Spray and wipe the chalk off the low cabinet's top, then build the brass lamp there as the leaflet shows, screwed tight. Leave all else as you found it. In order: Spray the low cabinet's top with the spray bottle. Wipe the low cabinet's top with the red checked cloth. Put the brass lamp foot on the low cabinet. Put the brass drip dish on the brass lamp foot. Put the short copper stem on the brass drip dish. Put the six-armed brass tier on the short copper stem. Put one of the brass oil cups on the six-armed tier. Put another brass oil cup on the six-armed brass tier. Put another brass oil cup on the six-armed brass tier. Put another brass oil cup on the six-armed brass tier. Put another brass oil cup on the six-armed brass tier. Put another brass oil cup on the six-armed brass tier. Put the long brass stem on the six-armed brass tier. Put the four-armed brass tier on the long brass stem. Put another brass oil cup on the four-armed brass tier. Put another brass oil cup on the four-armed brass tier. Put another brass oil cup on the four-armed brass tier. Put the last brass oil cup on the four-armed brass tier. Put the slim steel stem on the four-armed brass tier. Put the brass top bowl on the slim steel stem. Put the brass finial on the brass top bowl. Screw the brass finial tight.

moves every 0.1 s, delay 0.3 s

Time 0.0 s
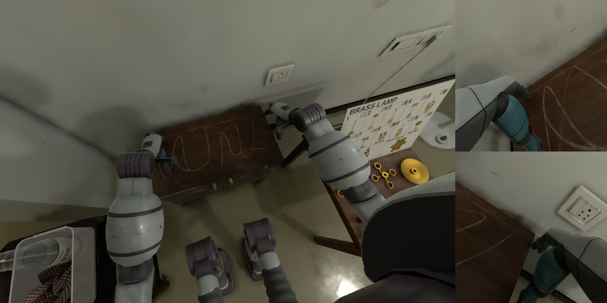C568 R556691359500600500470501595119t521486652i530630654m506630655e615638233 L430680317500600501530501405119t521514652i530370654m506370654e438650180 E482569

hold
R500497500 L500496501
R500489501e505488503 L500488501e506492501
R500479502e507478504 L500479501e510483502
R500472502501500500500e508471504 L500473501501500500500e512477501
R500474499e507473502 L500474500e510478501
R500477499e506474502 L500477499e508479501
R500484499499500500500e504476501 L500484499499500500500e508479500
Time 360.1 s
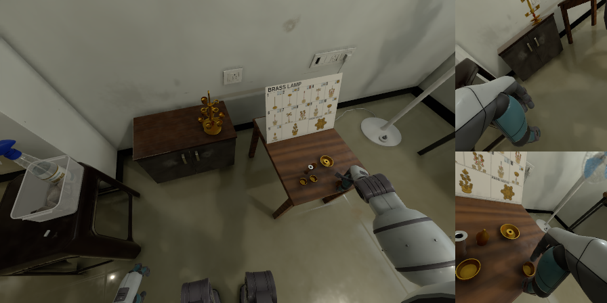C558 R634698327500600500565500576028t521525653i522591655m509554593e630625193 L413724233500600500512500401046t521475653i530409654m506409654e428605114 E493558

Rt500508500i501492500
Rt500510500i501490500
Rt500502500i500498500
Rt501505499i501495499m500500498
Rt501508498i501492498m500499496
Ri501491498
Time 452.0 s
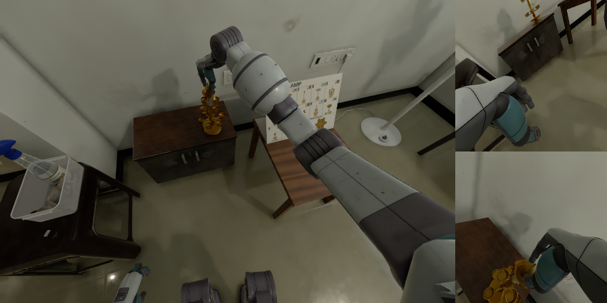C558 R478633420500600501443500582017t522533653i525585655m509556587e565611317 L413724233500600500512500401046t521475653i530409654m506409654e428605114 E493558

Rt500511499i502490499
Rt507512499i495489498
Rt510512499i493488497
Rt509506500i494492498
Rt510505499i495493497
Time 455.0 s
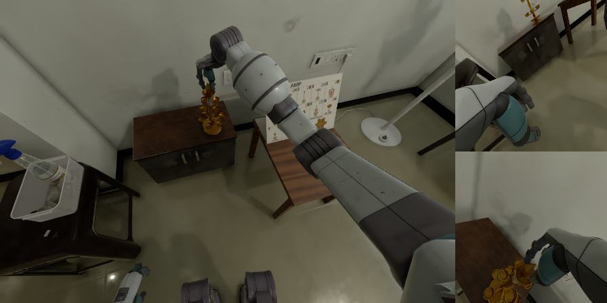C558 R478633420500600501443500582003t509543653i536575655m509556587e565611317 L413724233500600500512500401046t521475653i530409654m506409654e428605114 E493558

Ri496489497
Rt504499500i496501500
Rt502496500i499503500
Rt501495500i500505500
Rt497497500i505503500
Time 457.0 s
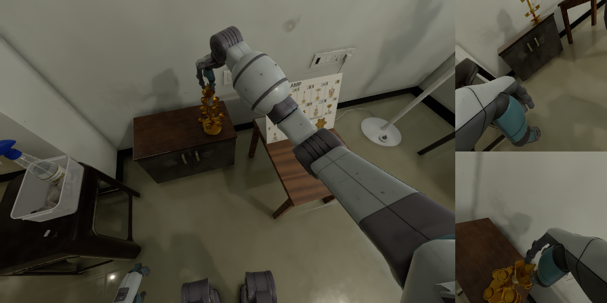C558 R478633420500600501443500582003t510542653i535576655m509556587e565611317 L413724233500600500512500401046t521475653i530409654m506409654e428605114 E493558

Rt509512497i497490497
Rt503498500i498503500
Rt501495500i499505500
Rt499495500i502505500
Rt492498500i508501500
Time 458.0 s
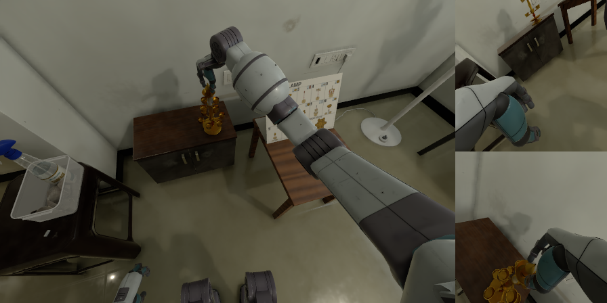C558 R478633420500600501443500582016t514534654i532584655m509556587e565611317 L413724233500600500512500401046t521475653i530409654m506409654e428605114 E493558

Rt509512499i493488497
Rt510506500i495492498
Ri495493498
Rt511505499i494494497
Rt512506499i493494497
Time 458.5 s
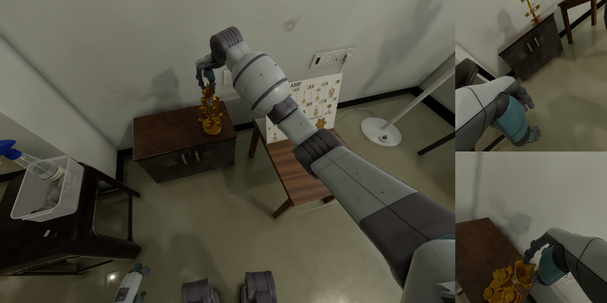C558 R478633420500600501443500582000t506546653i540572654m509556587e565611317 L413724233500600500512500401046t521475653i530409654m506409654e428605114 E493558

Rt512506498i492494497
Rt513507497i492493497
Rt513508497i493491497
Rt512510497i494490497
Rt510511497
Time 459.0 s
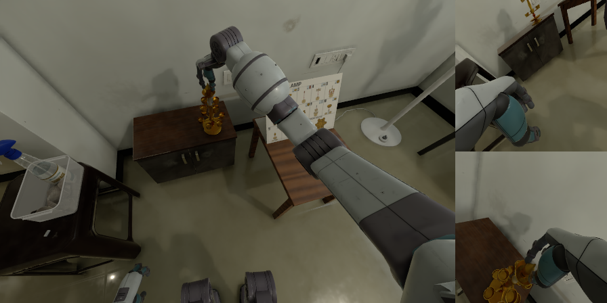C558 R478633420500600501443500582005t511541653i534577655m509556587e565611317 L413724233500600500512500401046t521475653i530409654m506409654e428605114 E493558

Rt504499500i497502500
Rt502496500i499504500
Rt500495500i500505500
Rt495497500i505503500
Rt488502500i512498500
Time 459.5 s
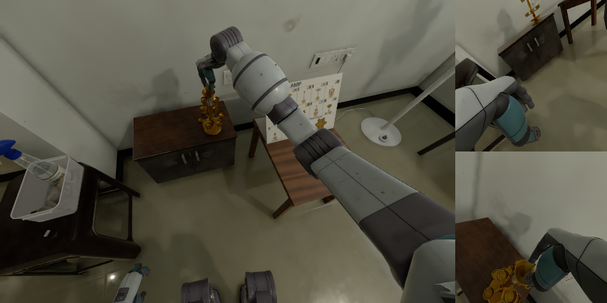C558 R478633420500600501443500582011t521537653i524580655m509556587e565611316 L413724233500600500512500401046t521475653i530409654m506409654e428605114 E493558

Rt483507500i516493500
Rt485510499i514491499
Rt493510499i506491499
Rt503511499i498490498
Rt509512499i494488497
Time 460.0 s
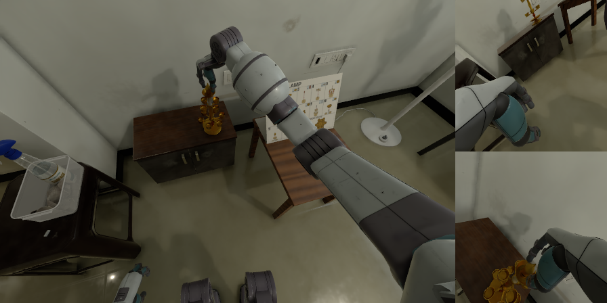C558 R478633420500600501443500582014t510535654i535582655m509556587e565611317 L413724233500600500512500401046t521475653i530409654m506409654e428605114 E493558

Rt511507500i494491498
Ri495493498
Rt510504500i495493498
Rt510505499i494493497
Rt511505498i493493497
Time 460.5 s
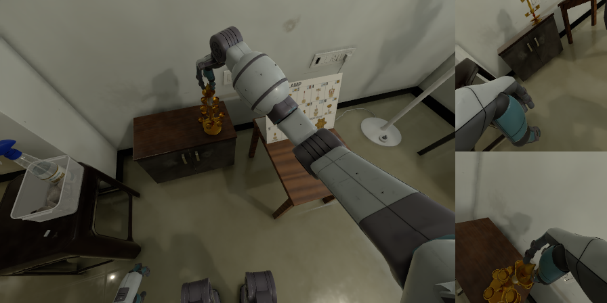C558 R478633420500600501443500582000t506546653i539572654m509556587e565611317 L413724233500600500512500401046t521475653i530409654m506409654e428605114 E493558

Rt512506497i492493496
Rt513508497i492492497
Rt513509497i494491497
Rt511511497i495490497
Rt505499500i496501500
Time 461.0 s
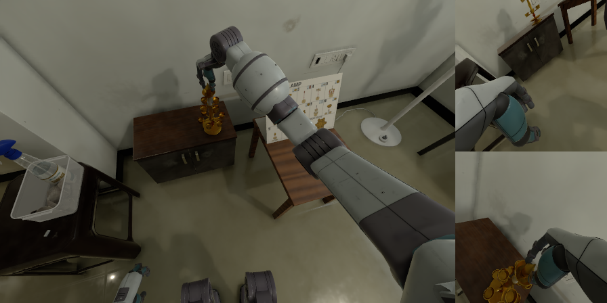C558 R478633420500600501443500582006t512540653i533577655m509556587e565611317 L413724233500600500512500401046t521475653i530409654m506409654e428605114 E493558

R500500499t503497500i498503500
Rt502495500i500505500
Rt498496499i503503499
Rt490500500i509500500
Rt484505500i515495500
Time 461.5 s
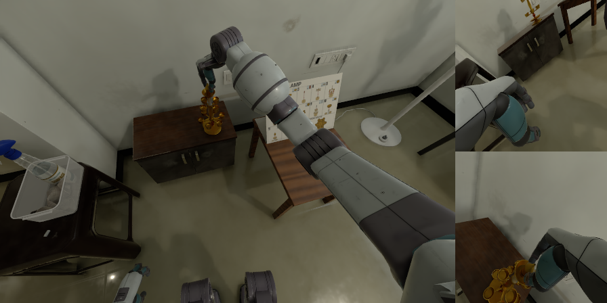C558 R478633420500600501443500582013t521536654i523582655m509556587e565611316 L413724233500600500512500401046t521475653i530409654m506409654e428605114 E493558

Rt483509500i516492500
Rt490510499i510491499
Rt499511500i501490499
Rt508512499i495489498
Rt510512499i493488497
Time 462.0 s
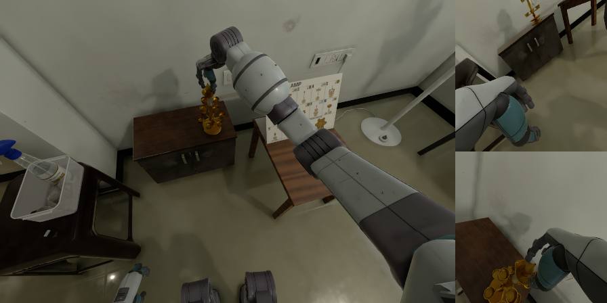C558 R478633420500600501443500582011t507537654i538580655m509556587e565611316 L413724233500600500512500401046t521475653i530409654m506409654e428605114 E493558

Rt510506500i495492498
Rt510505499i494493497
Rt511505499i494494497
Rt512505498i493494497
Rt513506498i493493497
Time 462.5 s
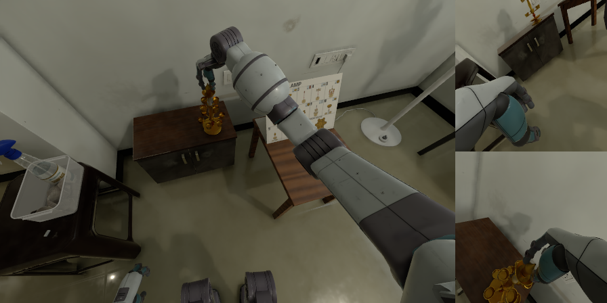C558 R478633420500600501443500582000t506546653i539573655m509556587e565611316 L413724233500600500512500401046t521475653i530409654m506409654e428605114 E493558

R500500500t513507497i492492497
Rt513509497i492491497
Rt512510497i494490497
hold
Rt503498500i498502500
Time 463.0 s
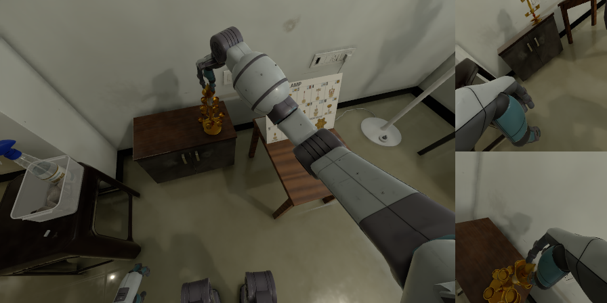C558 R478633420500600501443500582007t514539653i531578655m509556587e565611316 L413724233500600500512500401046t521475653i530409654m506409654e428605114 E493558

Rt501495499i499505499
Rt499495499i501505499
Rt493498500i506502500
Rt486503500i513497500
Rt483508500i516492500
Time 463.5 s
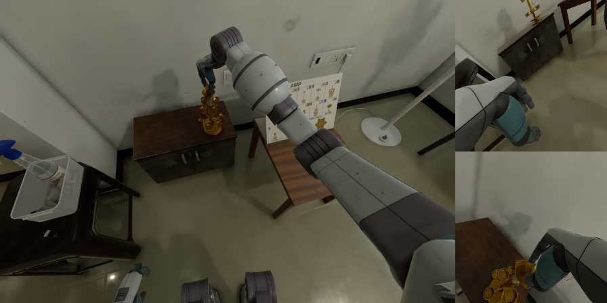C558 R478633420500600501443500582013t522535653i524582655m509556587e565611316 L413724233500600500512500401046t521475653i530409654m506409654e428605114 E493558

Rt487510500i513491500
Rt496510500i505491500
Rt505511499i497490498
Rt510512499i493488497
Rt510507500i494492498
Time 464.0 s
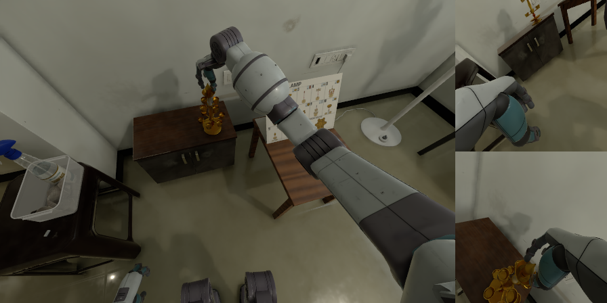C558 R478633420500600501443500582008t504539653i541578655m509556587e565611317 L413724233500600500512500401046t521475653i530409654m506409654e428605114 E493558

R500500500t510506500i495493498
Rt510506499i494493497
Rt511506498i494493497
Rt512506498i493493497
Rt513507497i492493496
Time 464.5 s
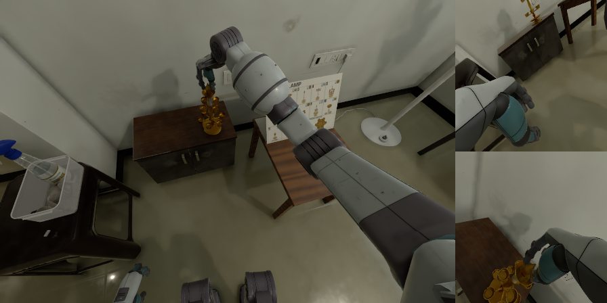C558 R478633420500600501443500582000t507544654i539573655m509556587e565611317 L413724233500600500512500401046t521475653i530409654m506409654e428605114 E493558

Rt513508497i492492496
Rt513510497i494491497
Rt511511497i496490497
Rt505499500i497501500
Rt502496500i498503500
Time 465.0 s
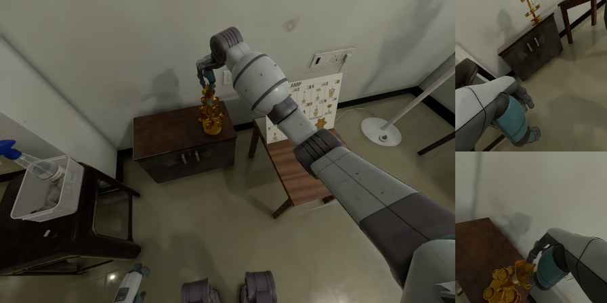C558 R478634420500600501443500582008t515539653i529579655m509556587e565611316 L413724233500600500512500401046t521475653i530409654m506409654e428605114 E493558

Rt501495500i500505500
Rt496497500i504503500
Rt489500500i511499500
Rt483506500i515494500
Rt484509500i515491500
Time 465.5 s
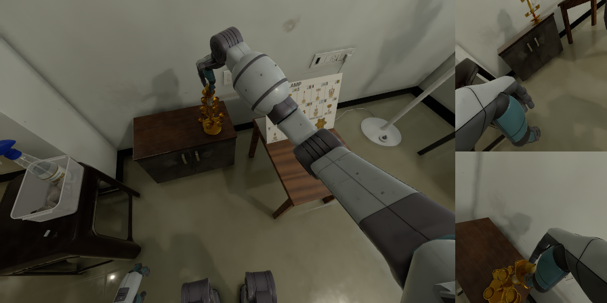C558 R478634420500600501443500582015t522535653i524583655m509556587e565611316 L413724233500600500512500401046t521475653i530409654m506409654e428605114 E493558

Rt492510499i508491499
Rt502511499i500490499
Rt509512498i494488497
Rt509511499i493489497
Rt509506500i494493498
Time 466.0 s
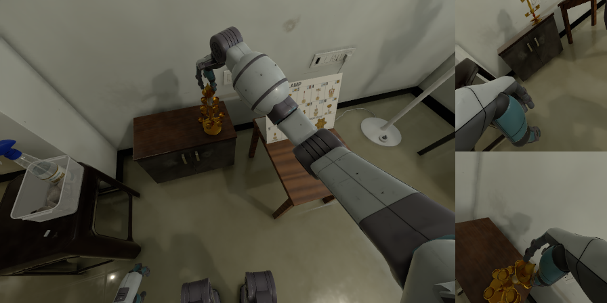C558 R478634420500600501443500582006t503540654i542577655m509556587e565611316 L413724233500600500512500401046t521475653i530409654m506409654e428605114 E493558

Rt510505500
Rt512505499i494494497
Rt512506498i493493497
Rt512506497i492493496
Rt512507497i492492497
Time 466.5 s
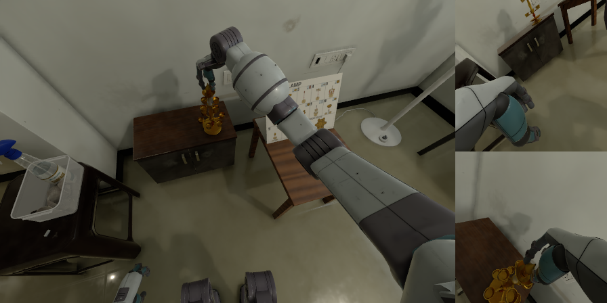C558 R478633420500600501443500582000t507544653i538574655m509556587e565611317 L413724233500600500512500401046t521475653i530409654m506409654e428605114 E493558

Rt512509497i493491497
Rt511510497i495490497
Rt509512497
Rt503498500i498503500
Rt501495500i500505500
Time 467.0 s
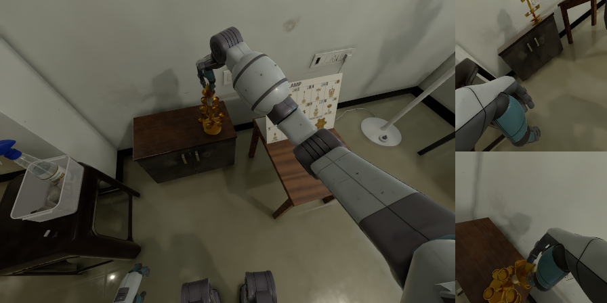C558 R478634420500600501443500582009t517538653i527579655m509556587e565611316 L413724233500600500512500401046t521475653i530409654m506409654e428605114 E493558

Rt498495500i502504500
Rt492498500i508501500
Rt485504500i514496500
Rt483509500i516492500
Rt488510499i511491499
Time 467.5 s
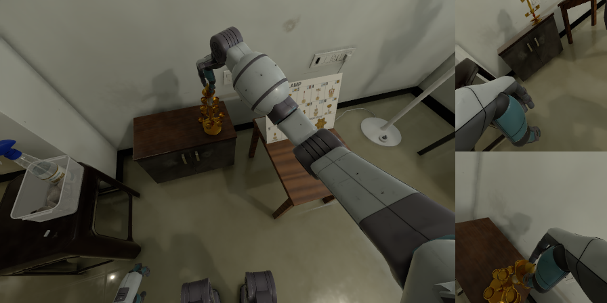C558 R478634420500600501443500582016t522534654i524584655m509556587e565611316 L413724233500600500512500401046t521475653i530409654m506409654e428605114 E493558

Rt498510499i503491499
Rt506511499i496489498
Rt510512499i493488497
Rt510507500i495492498
Rt510506500i495493498
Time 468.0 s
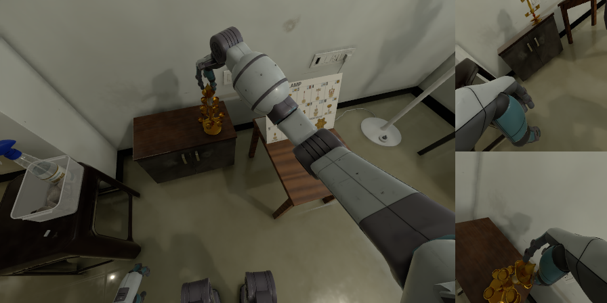C558 R478634420500600501443500582003t503543653i542575654m509556587e565611316 L413724233500600500512500401046t521475653i530409654m506409654e428605114 E493558

Rt511505499i494494497
R500501500t512505498i493494496
Rt512506497i492493496
Rt513507497i492493497
Rt513508497i492491497
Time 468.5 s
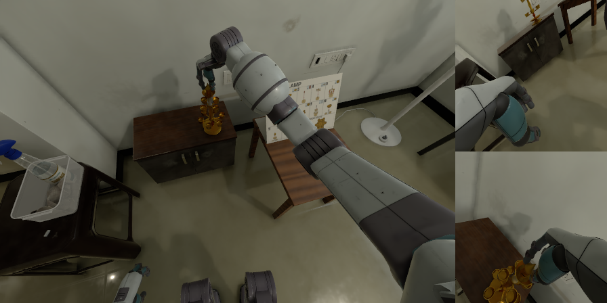C558 R478633420500600501443500582000t508544654i538574655m509556587e565611317 L413724233500600500512500401046t521475653i530409654m506409654e428605114 E493558

Rt513510497i494490497
Ri496490497
Rt503499500i497502500
Rt501496500i499505500
Rt500495500i501505500
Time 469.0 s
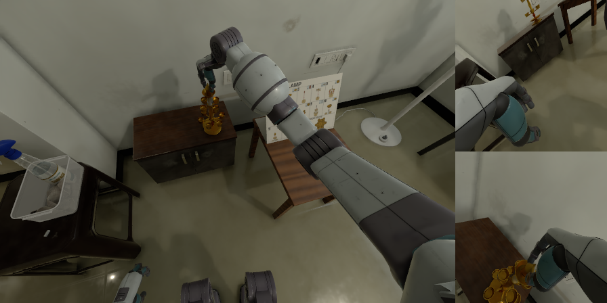C558 R478634420500600501443500582010t519538653i526580655m509556587e565611316 L413724233500600500512500401046t521475653i530409654m506409654e428605114 E493558

Rt495497500i506502500
Rt488501500i512498500
Rt483507500i516493500
Rt485510500i514491500
Rt493510499i506491499
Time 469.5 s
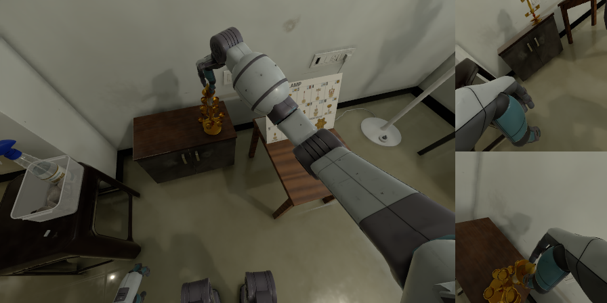C558 R478634420500600501443500582017t521533653i525585655m509556587e565611316 L413724233500600500512500401046t521475653i530409654m506409654e428605114 E493558

Rt503511499i498490498
Rt509512499i493488497
Rt511507500i494491498
Ri495493498
Rt511505499i495493497
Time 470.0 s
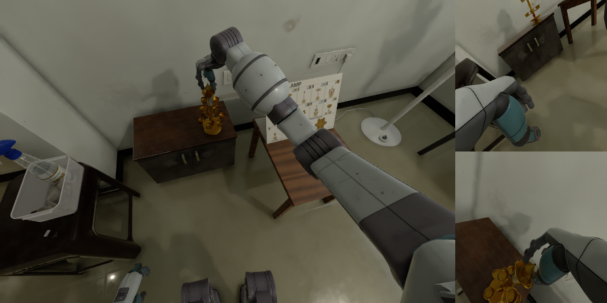C558 R478634420500600501443500582000t504544653i541573654m509556587e565611316 L413724233500600500512500401046t521475653i530409654m506409654e428605114 E493558

Rt511506499i494493497
Rt512506498i493493497
Rt513507498i492493497
Rt513508497i492492497
Rt513509497i493491497
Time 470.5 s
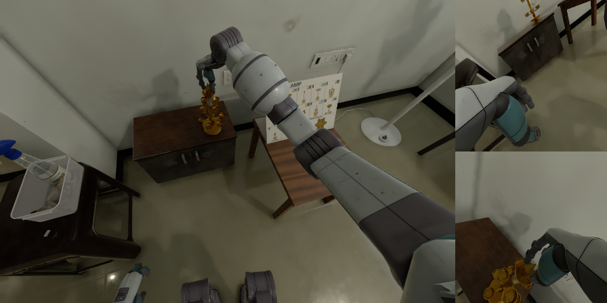C558 R478634420500600501443500582002t509543653i537575655m509556587e565611316 L413724233500600500512500401046t521475653i530409654m506409654e428605114 E493558

Rt511511497i495490497
Rt505499499i496501499
Rt503497499i499503499
Rt501495500i500505500
Rt498496500i503503500
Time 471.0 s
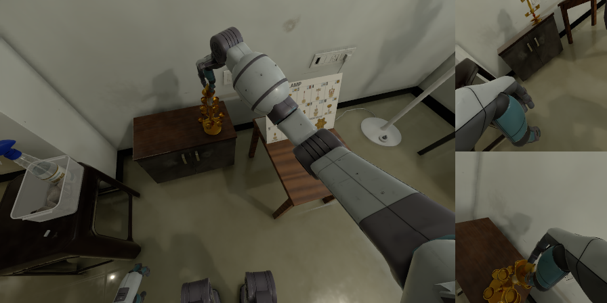C558 R478634420500600501443500582010t519538654i525580655m509556587e565611316 L413724233500600500512500401046t521475653i530409654m506409654e428605114 E493558

Rt490499500i509500500
Rt484505500i515495500
Rt483509500i515491500
Rt490510500i510491500
Rt499511500i501490499
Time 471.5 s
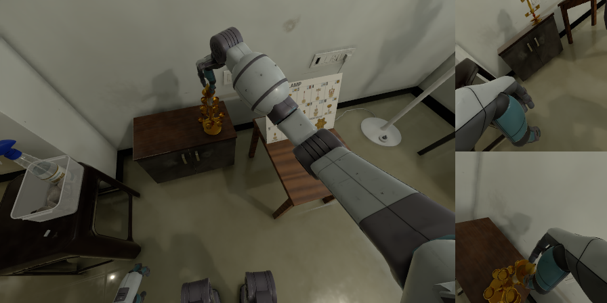C558 R478634420500600501443500582017t518533653i527585655m509556587e565611316 L413724233500600500512500401046t521475653i530409654m506409654e428605114 E493558

Rt508512499i495489498
Rt510512499i493488497
Rt510506500i495492498
Rt510505499i495493497
Rt511505499i494494497
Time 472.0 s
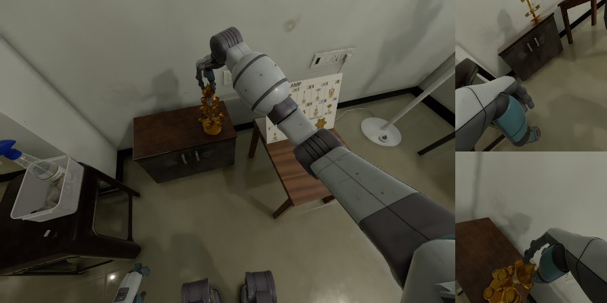C558 R478634420500600501443500582000t505546653i540573654m509556587e565611316 L413724233500600500512500401046t521475653i530409654m506409654e428605114 E493558

Rt513505498i493494497
Rt513506498i492493497
Rt513507497i492492496
Rt512509497i493491497
Rt511510497i494490497
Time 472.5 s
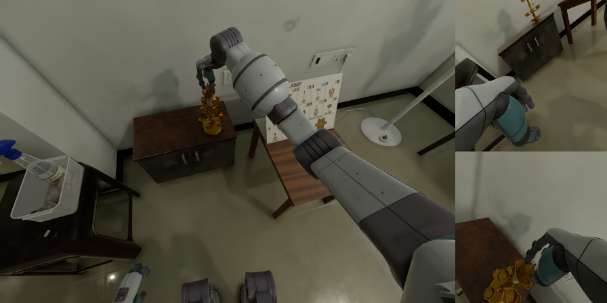C558 R478634420500600501443500582003t509543653i536576655m509556587e565611316 L414724233500600500512500401046t521475653i530409654m506409654e428605114 E493558

Rt510511497
Rt503498500i498502500
Rt501495499i500505499
Rt499495499i502505499
Rt493498500i506502500
